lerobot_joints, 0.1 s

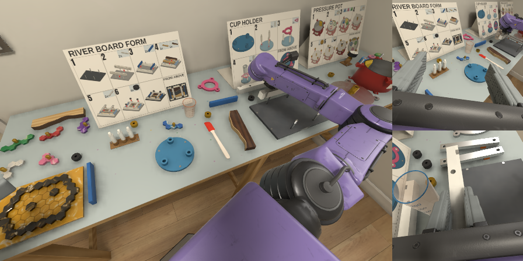R joints 106 103 72 102 -15 129 53, 320 -732 107, -24 -79 -57, -96 29 0, 23. L joints 137 95 62 138 -31 -38 153, 411 141 295, 41 -89 -20, -91 -41 -2, 94. Torso joints 687. Base. Head -40 52. Camera 108 -49 546, 48 -40 -78, -64 -77 0
{"right_j1.pos": 106.5, "right_j2.pos": 103.1, "right_j3.pos": 72.4, "right_j4.pos": 101.7, "right_j5.pos": -14.6, "right_j6.pos": 129.3, "right_j7.pos": 53.4, "right_grip.pos": 25, "left_j1.pos": 137.1, "left_j2.pos": 94.8, "left_j3.pos": 61.9, "left_j4.pos": 138.1, "left_j5.pos": -31.5, "left_j6.pos": -38.3, "left_j7.pos": 152.6, "left_grip.pos": 100, "t1.pos": 686.7, "forward.pos": 0.0, "left.pos": 0.0, "turn_left.pos": 0.0, "pan.pos": -40.1, "tilt.pos": 51.6}

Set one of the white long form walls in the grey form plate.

{"right_j1.pos": 106.5, "right_j2.pos": 103.0, "right_j3.pos": 71.9, "right_j4.pos": 101.7, "right_j5.pos": -14.3, "right_j6.pos": 128.9, "right_j7.pos": 54.2, "right_grip.pos": 0, "left_j1.pos": 137.1, "left_j2.pos": 94.9, "left_j3.pos": 61.9, "left_j4.pos": 138.1, "left_j5.pos": -31.5, "left_j6.pos": -38.3, "left_j7.pos": 152.6, "left_grip.pos": 100, "t1.pos": 686.7, "forward.pos": 0.0, "left.pos": 0.0, "turn_left.pos": 0.0, "pan.pos": -39.9, "tilt.pos": 51.5}
